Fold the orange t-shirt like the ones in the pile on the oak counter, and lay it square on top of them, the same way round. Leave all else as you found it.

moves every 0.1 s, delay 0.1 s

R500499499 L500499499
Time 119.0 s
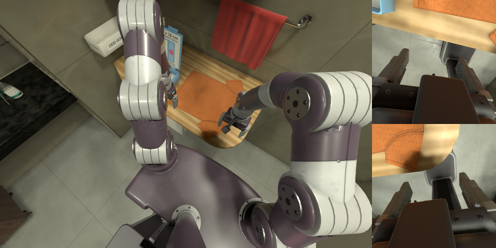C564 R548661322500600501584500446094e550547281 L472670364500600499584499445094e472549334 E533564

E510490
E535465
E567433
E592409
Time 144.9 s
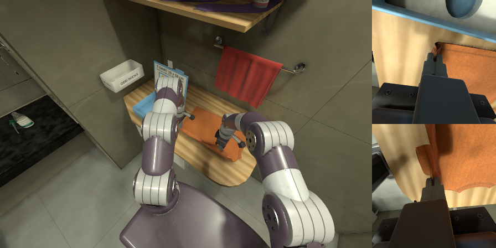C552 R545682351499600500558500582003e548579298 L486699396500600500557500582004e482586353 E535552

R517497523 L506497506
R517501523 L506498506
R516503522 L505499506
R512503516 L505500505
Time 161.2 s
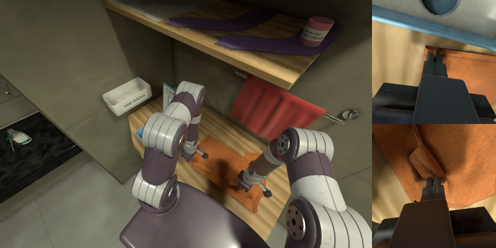C552 R568703305500600500566500575003e566579291 L501708342500600500566500575004e499580338 E535552

R487466482e488470477 L497493496
R485465479 L497492496
R482466477 L497492495
R481468476 L496492495
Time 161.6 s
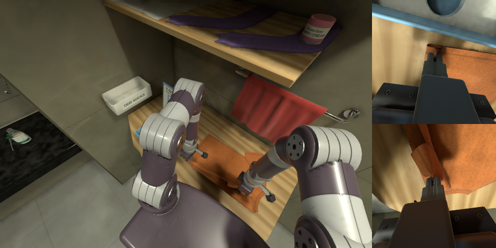C552 R562688298500600501566499575003e561564283 L500703341500600500566500575004e498577336 E535552

R481477476 L496494494
R480486476 L496495494
R482496478 L496497495
R484504482e494499497 L496500495e500500504
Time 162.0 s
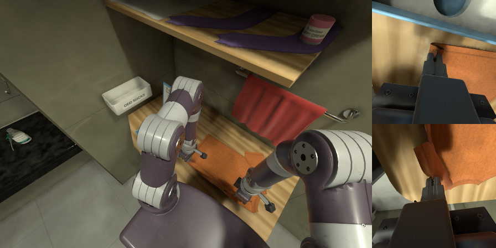C552 R554679288500600501566499575003e554554274 L499701339500600500566500575004e497574335 E535552

R488510487 L497501495e500501504
R492513492 L498501496e500502503
R497512497 L499501498
R501508500
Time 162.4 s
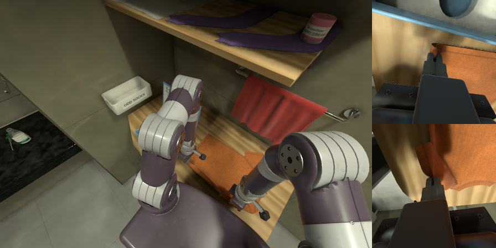C552 R549683283500600500566500575003e550556274 L497701338500600500566500575004e497574336 E535552

R505501505
R509495508 L501499500
R513492511 L502498501
R515493512e511495506 L503497502e501499498
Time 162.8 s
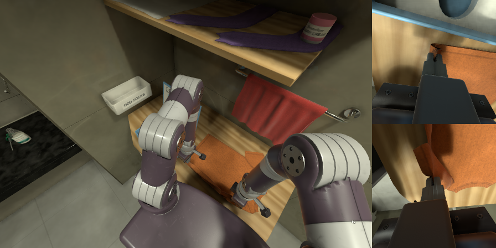C552 R552683287500600500566500575003e552558275 L498701338500600500566500575004e497574337 E535552

R515500513e511503509 L504498503e502499498
R514509514e511511511 L504501503e503502500
R514515514e511516514 L504503504e502504502
R514517514 L504504504e503505504
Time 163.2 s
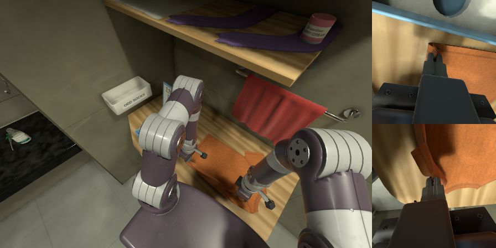C552 R558685293500600500566500575003e557559278 L499702340500600500566500575004e498574336 E535552

R514518514 L504505504
R514519515 L504505504
R513519515 L505504504
R513518514 L505504504
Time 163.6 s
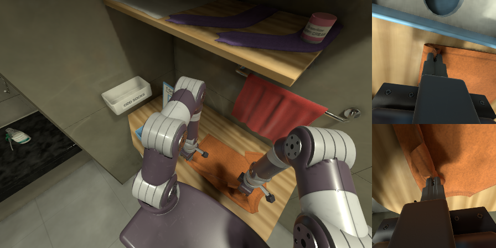C552 R565693299500600500566500575003e562567284 L501704342500600500566500575004e499576338 E535552

R513518514 L504504504
R513517513 L503504503
R512515512 L503503503
R511512511 L503502502
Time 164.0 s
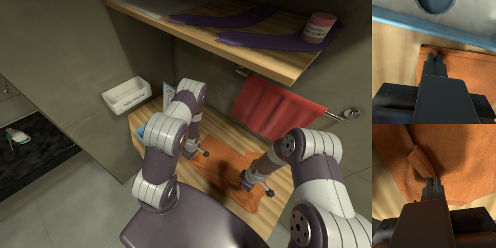C552 R570701306500600500566500575003e566575289 L503706344500600500566500575004e500578339 E535552

R508509509 L502501501e502502504
R506506506e503505503 Le503501505
hold
R501501500
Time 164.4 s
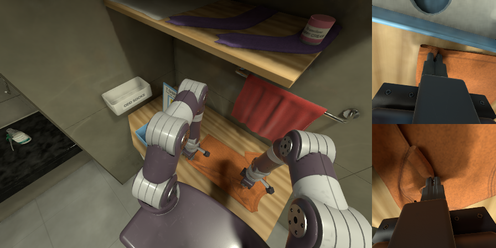C552 R573706309500600500566500575003e569581291 L503707345500600500566500575004e501580340 E535552

hold
hold
hold
R503500502 L501500500
R505501504 L502500501
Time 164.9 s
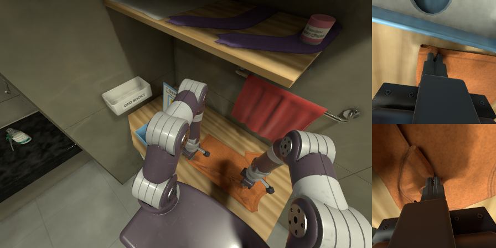C552 R574706310500600500566500575003e569582292 L503707345500600500566500575004e501580340 E535552

R504501505
R503500504500500500511 L501499500500500500510
R502500502
hold
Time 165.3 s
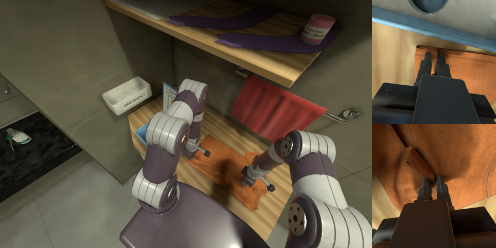C552 R575706312500600500566500575014e570582292 L504707345500600500566500575014e502580340 E535552

hold
hold
hold
hold
hold
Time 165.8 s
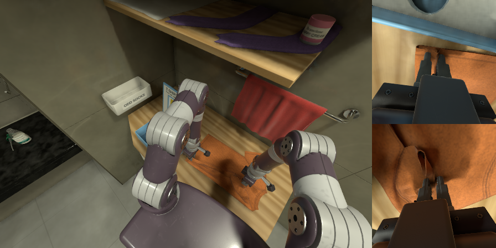C552 R575706312500600500566500575014e570582292 L504707345500600500566500575014e501580340 E535552

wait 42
R500499499500500500512 L500499499501500500512
R501499501 L501499501
R503500503500500500519 L503499502500500500519
R505500504 L505500505
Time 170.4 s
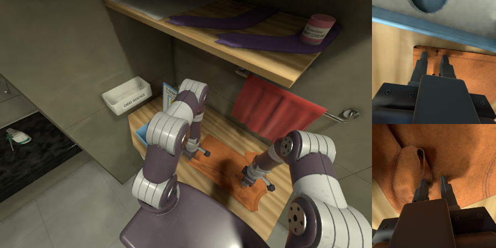C552 R575706312500600500566500575026e570583292 L504707345500600500566500575026e502580340 E535552

R507499506 L507499507
R509499509 L509499509501500501500
R510498511 L510499510502500502500
R510498512 L511498512503500503500
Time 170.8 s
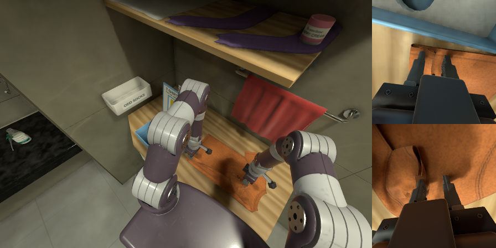C552 R578706315500600500566500575034e572584292 L507707349500600500566500575035e503580341 E535552

R511497513 L511496512504500505500e498508466
R511495513 L512495512503500506500e519497502
R510492512 L515487512503500506500
R511490515 L519488515502500506500e521493499
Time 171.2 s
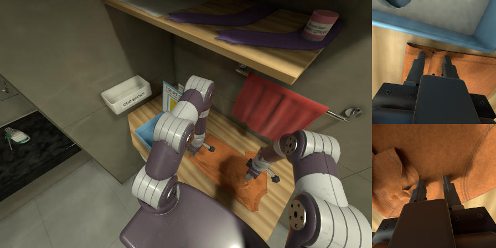C552 R583704321500600499566501575034e574583292 L510705353498600504566498575035e507578343 E535552

R512491515 L520490514502500505500
R511488516 L522485514e511493492
R509490514 L520487513e506495494
R509492513 L517490514e503499497
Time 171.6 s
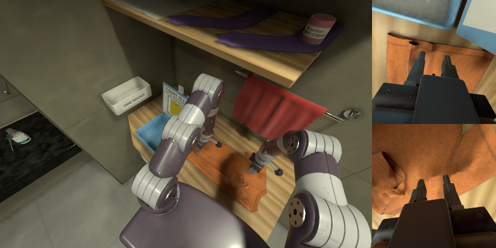C552 R588701328500600499566501575034e575584293 L517702359491599507566501575035e513576341 E535552

R509494513 L516492515e503502498
R509496514 L515495516e503505500
R509498514 L515497516
R509500514 L515498517
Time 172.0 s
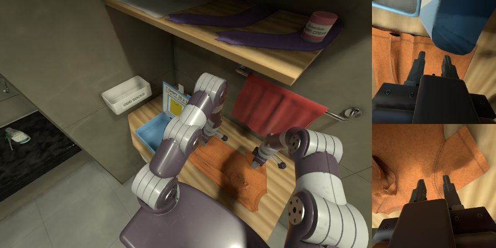C552 R592697334500600499566501575034e577585294 L525698366491599506566501575035e515576340 E535552

R509501513 L514500516
R508502513 L513502517
R508504513 L512505518e504517505
R508507513 L511507519e504520505
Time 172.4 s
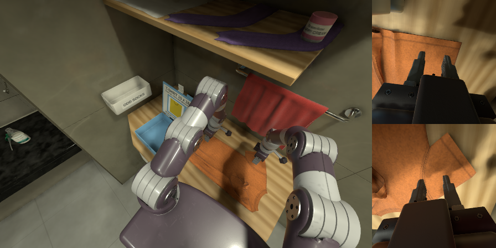C552 R595697340500600499566501575034e578590296 L531698374491599506566501575035e516580341 E535552

R508508512 L510507519e503520504
R505505507 L506505512
Le486526484
Le485522482
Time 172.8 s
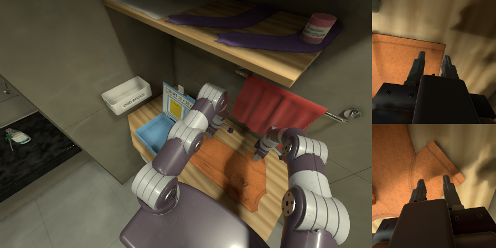C552 R598702345500600499566501575034e580597297 L535702381490599507566501575035e518588343 E535552

Le485521482
Le485522482
Le485522482
L501499500e486523483
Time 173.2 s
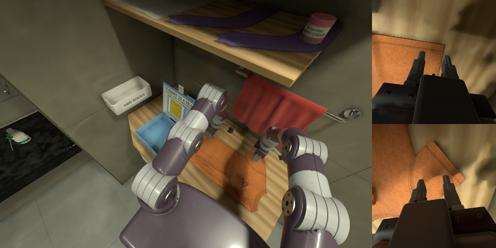C552 R599701345500600500566500575034e580597298 L535702381491599508566500575035e518588344 E535552

R499499500 L501499502e486524483
Le485523484
Le486520485
Le487518487
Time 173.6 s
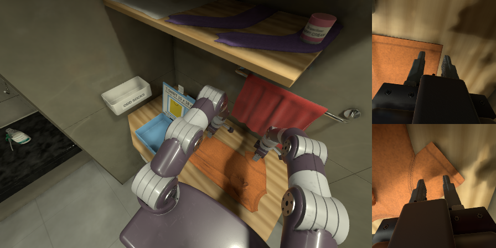C552 R598701345500600500566500575034e580597297 L536703382490599508566500575035e517589343 E535552

R500500499 Le487518487
Le497503501
Le499500505
R499499498 L500499499501500500500
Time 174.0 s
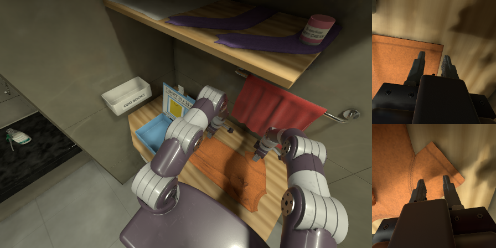C552 R598703345500600499566501575034e580599298 L535704382490599508566500575035e517591343 E535552

R496497493
R492493487501500500504
R488487479 L500498499500500500500
R483486473
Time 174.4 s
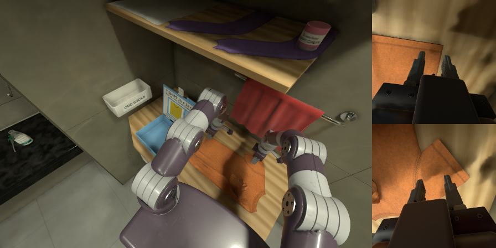C552 R596704342500600500566500575038e579597297 L536707382490599509566500575035e518592343 E535552

R481488470
R482490468499500500504
R482494468
R482497468
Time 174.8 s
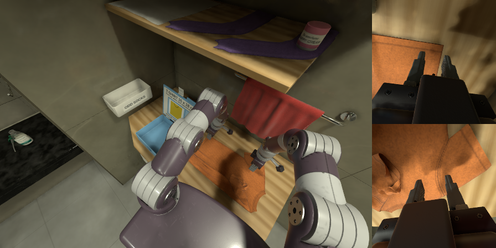C552 R589700330500600501566499575042e576585293 L536707382490599509566500575035e518592344 E535552

R482499467
R483500468
R486500473
R490501480500500500503
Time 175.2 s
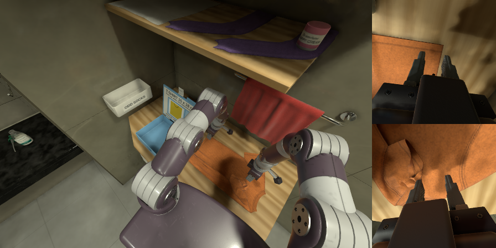C552 R581700316500600500566499575042e573579290 L536707382490599509566500575035e518592344 E535552

R494501488
hold
hold
R500499499
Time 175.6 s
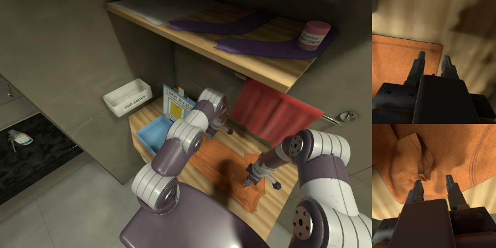C552 R579700313500600501566499575045e572578289 L536707382490599509566500575035e518593344 E535552

hold
hold
R499501497500500500496
R497504494500500500489
R496507492
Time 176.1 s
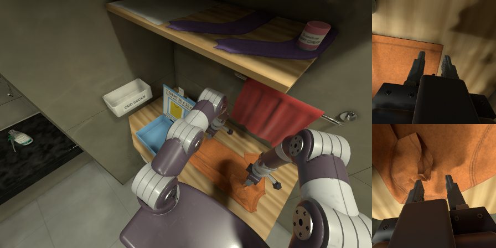C552 R579700312500600500566499575041e572578289 L536707382490599509566500575035e518592344 E535552

R496509492500500500495
R497510493
R498511495
R499512496
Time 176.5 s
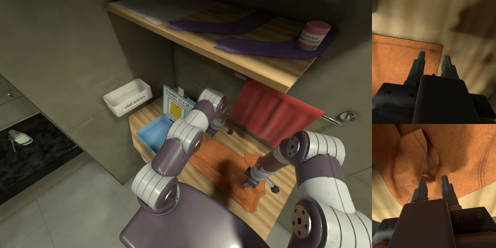C552 R578705309500600500566500575029e572580290 L536707382490599509566500575035e518592344 E535552

R499512496
R499510498
R499507499500500500491
R499503498
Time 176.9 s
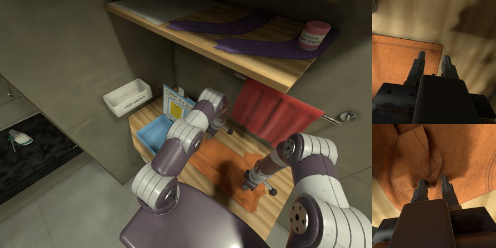C552 R577710308500600500566500575029e572585291 L536707382490599509566500575035e518592344 E535552

R498500497500500500485
R498499497
R498499497500500500494
R498499497
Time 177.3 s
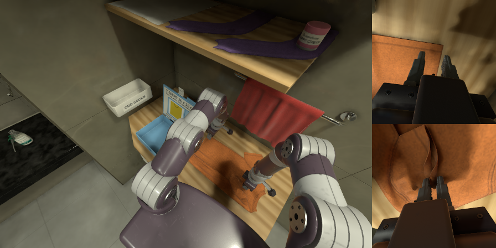C552 R577711308500600500566500575014e572586292 L536707382490599509566500575035e518592344 E535552

R498500497501500500495
R498500497
R499499498500500500500
R499499498
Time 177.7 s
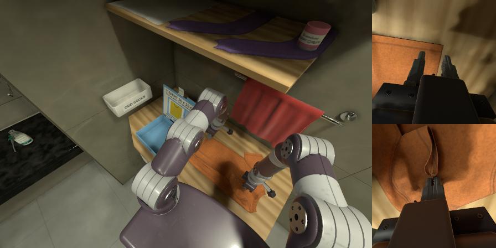C552 R576711307500600501566499575003e572586291 L536707382490599509566500575035e518593344 E535552

hold
hold
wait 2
R501498500
R502496501
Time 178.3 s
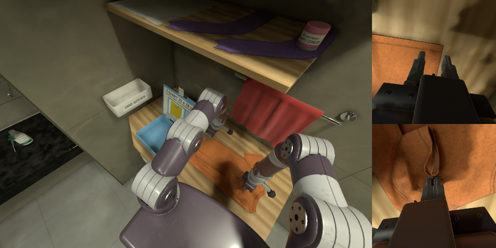C552 R576711307500600500566500575003e571585291 L536707382490599509566500575035e518593344 E535552

R503493503
R503492504
R504494505
R504497506
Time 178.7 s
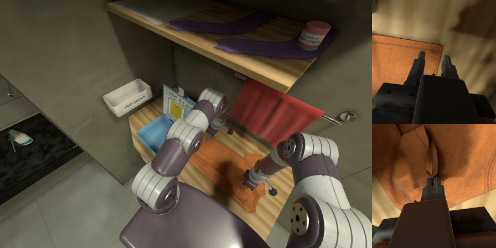C552 R577708309500600500566500575003e572584291 L536707382490599509566500575035e518592344 E535552

R505499506
R505500506
R505500506
R505500507
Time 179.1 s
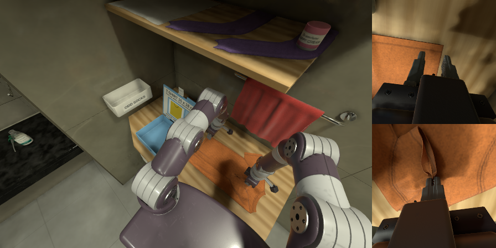C552 R580708311500600500566500575003e573584291 L536707382490599509566500575035e518592344 E535552

R505501505
R503502503
R502501502
hold
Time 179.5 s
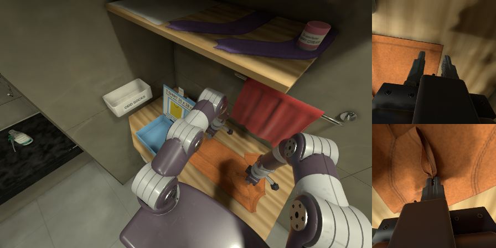C552 R581709314500600500566500575003e574586292 L536707382490599509566500575035e518592344 E535552

hold
hold
R499499499
hold
R499499499
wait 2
R500500499
R500501500500500500510
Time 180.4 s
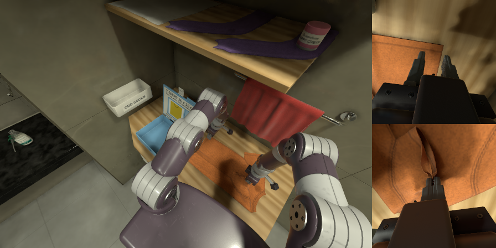C552 R581709314500600500566500575003e574586292 L536707382490599509566500575035e518592344 E535552

R501501501
R503500502500500500511
R504499504
R506498506500500500504
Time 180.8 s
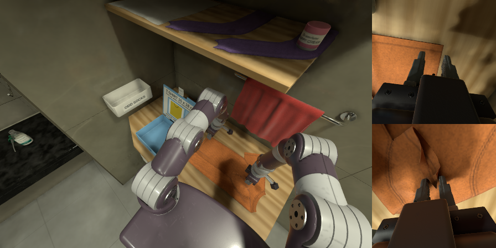C552 R582709315500600500566500575022e574586292 L536707382490599509566500575035e518592344 E535552

R508497508
R509496510500500500504
R511493512
R512491512
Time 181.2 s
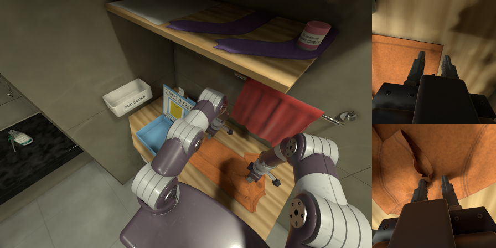C552 R585708319500600500566500575030e576587292 L536707382490599509566500575035e518592344 E535552

R509492510502503500500
R506493508503506500500
R507492508503509499500
R509492511504512499500
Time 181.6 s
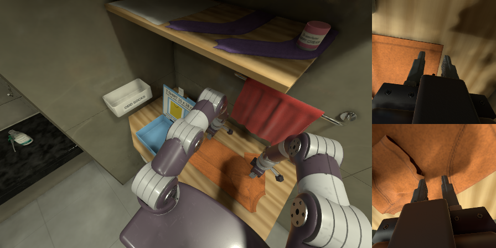C552 R589705323500600502569499572030e577586292 L536707382490599509566500575035e518592344 E535552

R510492512505514500500
R510493512505514500500
R510493512505514500500
R510494512505514500503
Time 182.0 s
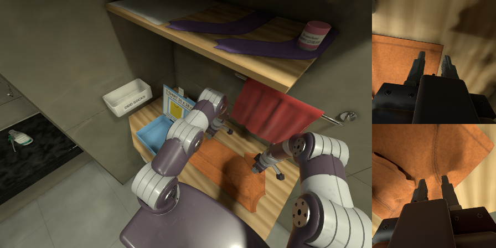C552 R593702328501600508582495557030e579585291 L536707382490599509566500575035e518592344 E535552

R510496512504514499500
R510498511504514499500
R510498511505513501500 L499499499
R509499512506513502500
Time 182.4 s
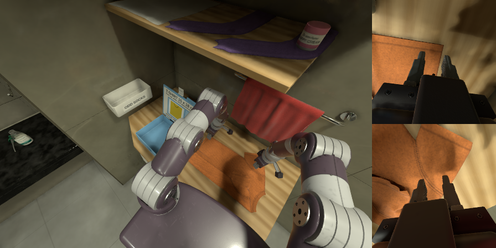C552 R598701334504599514592491538033e580585291 L536707382490599509566500575035e518592344 E535552

R509500512506513502500
R509500512506513503500
R509500511506513503500 L500500500501500501500
R509501511506513503500 L500502501
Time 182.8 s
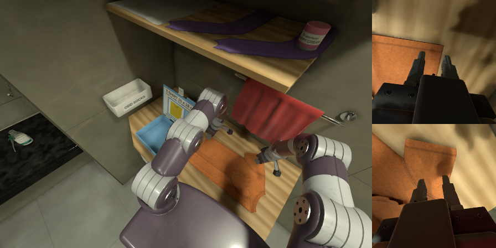C552 R602701340503598521598493518033e583588291 L536707382490599509566500575035e518592344 E535552

R508502511506513503500 L501503501501500502500
R509503512507513503500 L501503501502500502500
R509505512506512502500 L500503501502500502500
R509508511505511502500 L500502501502500501500
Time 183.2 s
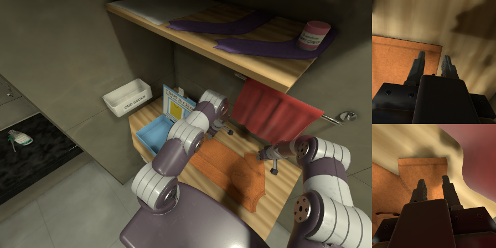C552 R606702345504596529600497498033e585591291 L536708383487599510566501575035e519594343 E535552

R507512509504508502500 L500502501501500501500
R505513506503505501500 L500502501501500501500
R502508503
R501502500
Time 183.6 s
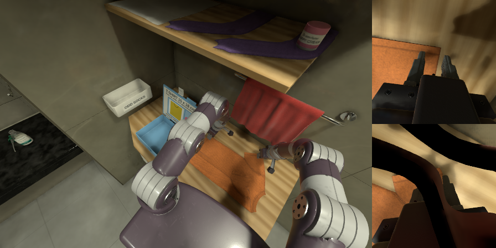C552 R609707349505594534599500486033e586598292 L536710384486598512566500575035e520596343 E535552

hold
hold
R499499499
hold
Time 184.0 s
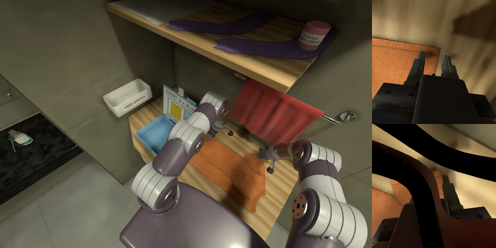C552 R609708350505594534599500485033e587599292 L536710384485598513566500575035e520596343 E535552

L499499498
L498499496
hold
L499498498
hold
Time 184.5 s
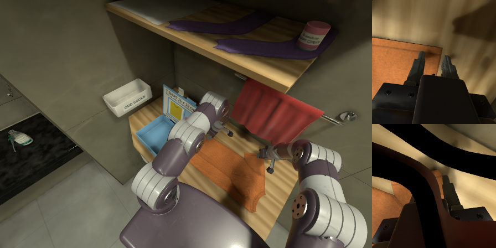C552 R609708350505594534599500485033e586599292 L536710383485598513566500575035e520596343 E535552

hold
R500501499 L500501500
R500503499 L500503500
R500505499 L500506500500500499500
